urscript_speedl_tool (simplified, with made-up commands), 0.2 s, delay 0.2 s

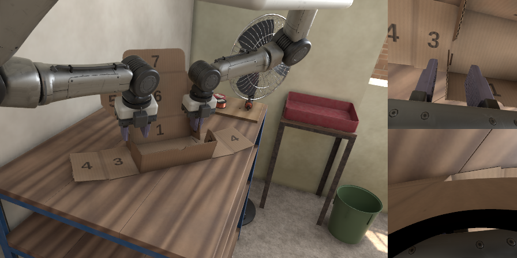R 39 430 834, -6 99 13, 90 0 44, 2. L -128 380 672, -11 97 23, 90 0 44, 42. Base. Camera 1329, 4 47 88, 100 -8 0

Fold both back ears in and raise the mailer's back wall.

right: speedl(in_tool([-0.019, 0.001, 0.005, -0.03, 0.32, -0.01]), a=5)
right: rq_move(255)
left: speedl(in_tool([0.000, 0.000, 0.000, 0.00, 0.00, 0.00]), a=5)
left: rq_move(140)
set_base([0.000, 0.000, 0.00])
